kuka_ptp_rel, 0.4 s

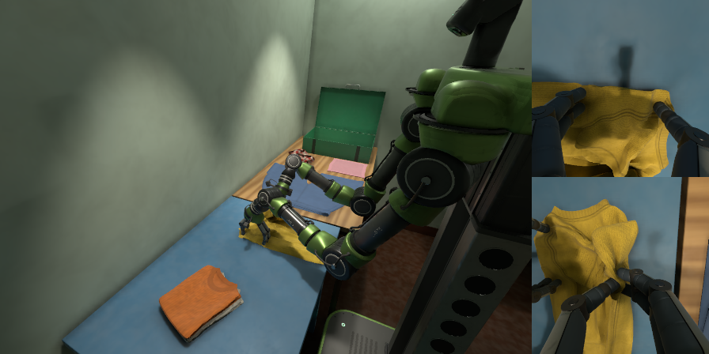R joints -1 12 103 44 -101 99, 562 -131 77, 19 6 -98, 5 -100 -5, 0, tips 0 -8 145, 12 4 147, -12 4 146. L joints -24 17 87 -15 -67 -157, 599 21 19, 0 0 -100, 100 -4 0, 94, tips 0 55 145, 12 -55 147, -12 -57 146. Torso joints 579. Base. Camera 210 761 742, 37 -81 -46, -90 -43 2

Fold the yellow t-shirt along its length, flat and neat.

R: PTP_REL {A1 1.01, A2 -3.36, A3 3.43, A4 2.33, A5 3.79, A6 -4.52}
L: GRIP(93.1)
